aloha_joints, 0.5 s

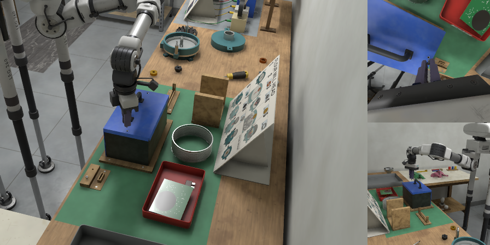R joints -33 109 93 111 73 80 -126, 664 -185 184, 1 0 -100, 76 -65 1, 8. Torso joints 641. Base. Camera 1191 -964 967, -30 71 -64, 90 44 7
[-0.571, 1.903, 1.628, 1.938, 1.282, 1.399, -2.193, 0.07, 0.641, 0.000, 0.000, 0.000]

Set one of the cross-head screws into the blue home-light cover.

[-0.571, 1.894, 1.643, 1.941, 1.296, 1.388, -2.192, 0.00, 0.641, 0.000, 0.000, 0.000]
